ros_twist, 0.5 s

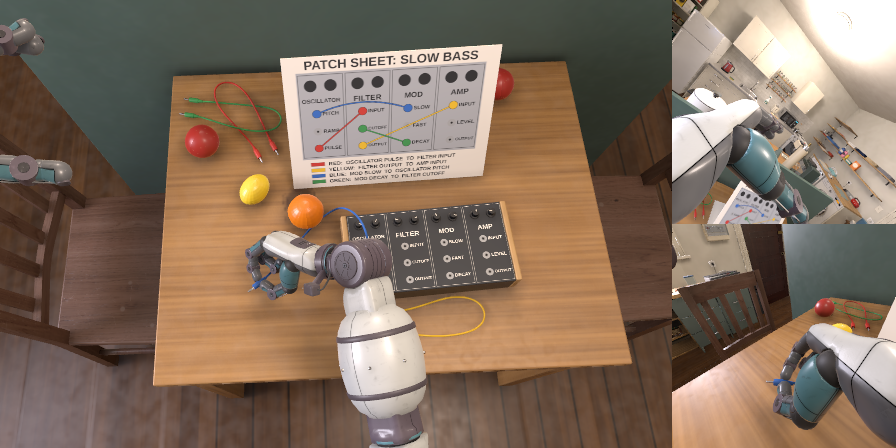R 733 91 53, -54 33 -78, 51 86 0, 0, tips 26 43 134, 29 67 136, 9 56 78. L 679 205 701, 70 -70 -16, -71 -69 -13, 119, tips 21 13 152, 30 -130 154, 6 -130 154. Base. Camera 535 -169 1154, 32 15 -94, 42 -91 0

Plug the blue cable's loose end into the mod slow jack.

right_twist: {linear: {x: 0.070, y: -0.066, z: 0.184}, angular: {x: -0.03, y: -0.55, z: 0.18}}
right_gripper: {position: 0.000}
right_thumb: {thumb_x: 0.000, thumb_y: 0.002, thumb_z: -0.001}
right_index: {index_x: 0.000, index_y: 0.000, index_z: 0.000}
right_middle: {middle_x: 0.000, middle_y: -0.001, middle_z: 0.003}
left_twist: {linear: {x: 0.000, y: 0.000, z: 0.000}, angular: {x: 0.00, y: 0.00, z: 0.00}}
left_gripper: {position: 0.119}
left_thumb: {thumb_x: 0.000, thumb_y: 0.000, thumb_z: 0.000}
left_index: {index_x: 0.000, index_y: 0.000, index_z: 0.000}
left_middle: {middle_x: 0.000, middle_y: 0.000, middle_z: 0.000}
cmd_vel: {linear: {x: 0.000, y: 0.000}, angular: {z: 0.000}}
